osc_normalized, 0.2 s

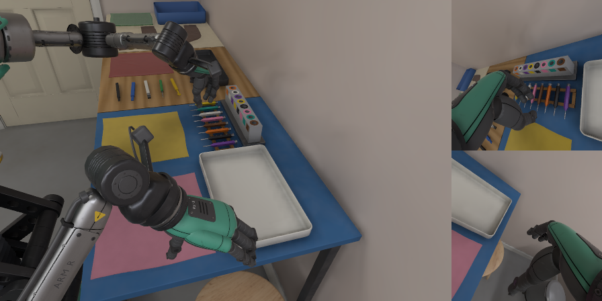R 516 -210 931, 0 0 -100, 100 0 0, 96, tips 15 -12 123, 21 106 124, 4 106 125, -13 107 122, -28 104 102. L 560 223 947, -2 13 -99, -71 -71 -8, 22, tips 15 -28 124, 24 -64 126, 6 -65 125, -10 -40 66, -21 -39 59. Base. Camera 478 -461 1349, 16 75 -64, 98 -17 5

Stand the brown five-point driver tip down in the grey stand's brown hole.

[0.000, 0.000, 0.000, 0.000, 0.000, 0.000, -1.00, 0.000, 0.000, 0.000, 0.000, 0.000, 0.000, 0.000, 0.000, 0.000, 0.000, 0.000, 0.000, 0.000, 0.000, 0.000, 0.039, 0.088, -0.086, 0.037, -0.013, 0.236, 0.64, 0.000, -0.013, -0.003, 0.000, 0.003, -0.006, 0.000, 0.000, 0.000, 0.000, 0.000, 0.000, 0.000, 0.000, 0.000, 0.000, 0.000, 0.000]
